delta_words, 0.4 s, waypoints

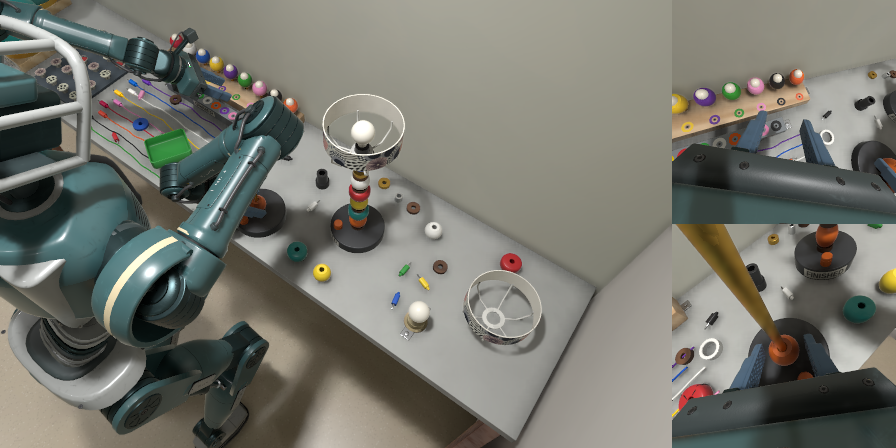R -191 970 660, 67 71 23, 33 -1 -94, 55. L -282 866 925, 65 71 28, 39 0 -92, 47. Base. Camera 1026, 0 85 53, 100 1 0

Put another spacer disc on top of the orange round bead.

R left 46 up 41 near 27 tipaway 0 open 1 L right 0 B499500500
